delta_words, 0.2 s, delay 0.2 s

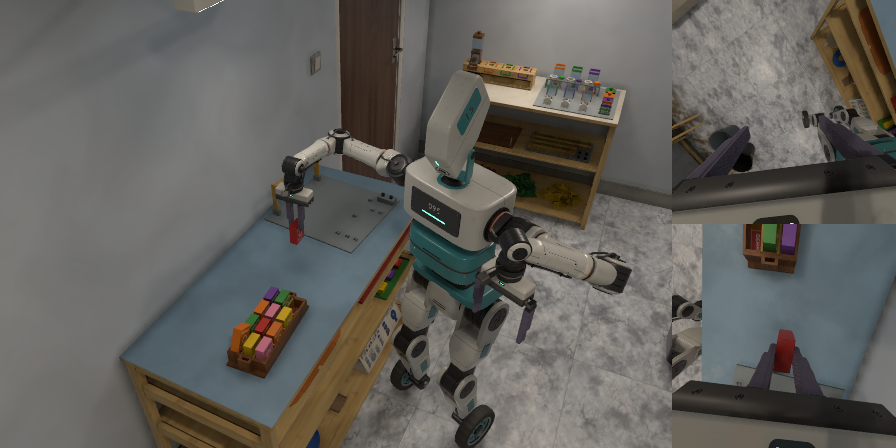R -176 1278 1649, -2 100 1, -91 -2 42, 29. L 391 1104 1005, 0 100 0, -63 0 78, 128. Base. Camera 1481, -1 61 79, 100 2 0

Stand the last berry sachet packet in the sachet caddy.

R left 3 down 5 near 101 ccw 1 close 2 L right 0 B500500500
